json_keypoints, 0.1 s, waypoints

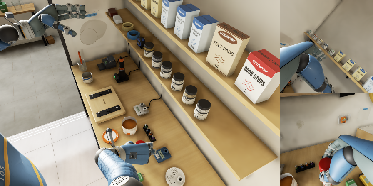R 687 68 1058, 30 49 -82, 85 -53 0, 58, tips 27 32 198, 42 116 200, 11 117 200, -19 68 90. L 565 554 1634, 87 -46 -17, -49 -84 -22, 154, tips 26 17 196, 37 -167 199, 7 -168 200, -22 -169 194. Camera 454 -408 2079, 30 62 -73, 90 -43 0
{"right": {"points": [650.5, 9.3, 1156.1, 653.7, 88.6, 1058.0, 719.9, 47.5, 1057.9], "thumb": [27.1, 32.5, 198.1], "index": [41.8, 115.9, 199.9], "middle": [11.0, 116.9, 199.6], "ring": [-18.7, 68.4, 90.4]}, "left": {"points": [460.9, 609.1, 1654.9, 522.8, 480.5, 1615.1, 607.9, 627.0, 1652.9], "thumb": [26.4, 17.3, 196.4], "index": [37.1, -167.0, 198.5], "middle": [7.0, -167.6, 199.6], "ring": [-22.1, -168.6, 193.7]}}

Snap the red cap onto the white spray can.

{"right": {"points": [650.4, 9.7, 1153.6, 660.1, 84.6, 1055.3, 713.1, 51.3, 1055.0], "thumb": [28.5, 51.0, 194.6], "index": [40.6, 106.5, 198.3], "middle": [10.9, 108.0, 197.6], "ring": [-18.6, 68.5, 90.3]}, "left": {"points": [460.4, 608.8, 1654.7, 522.4, 480.3, 1614.9, 607.4, 626.8, 1653.0]}}
